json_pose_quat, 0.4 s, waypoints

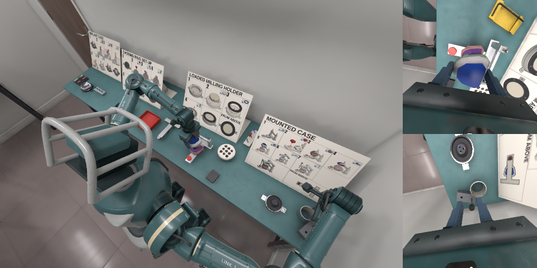R 456 -528 166, 0 0 -100, 98 20 0, 32. L 363 71 136, 1 0 -100, 98 18 1, 71. Base. Camera 122 -375 947, 31 46 -83, 72 -69 -11
{"right": {"position": [0.456, -0.528, 0.166], "rotation": [0.002, -0.633, -0.774, 0.001], "gripper": 0.032}, "left": {"position": [0.363, 0.071, 0.136], "rotation": [0.006, 0.639, 0.770, 0.002], "gripper": 0.071}, "base": [0.000, 0.000, 0.000]}

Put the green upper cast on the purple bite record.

{"right": {"position": [0.462, -0.573, 0.167], "rotation": [-0.002, -0.676, -0.737, 0.004]}, "left": {"position": [0.363, 0.072, 0.137], "rotation": [0.005, 0.635, 0.773, 0.003], "gripper": 0.057}, "base": [-0.001, 0.000, 0.000]}
